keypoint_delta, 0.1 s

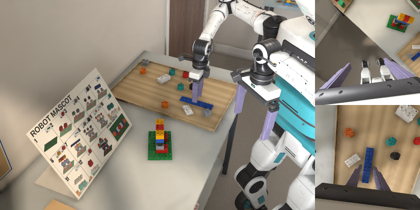R 180 956 1250, 0 100 0, 45 0 89, 44. L 297 724 811, 0 100 0, -42 0 91, 128. Base. Camera 1001, 0 63 78, 100 0 0

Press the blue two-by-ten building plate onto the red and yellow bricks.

R500516501 L500500500 B500500500
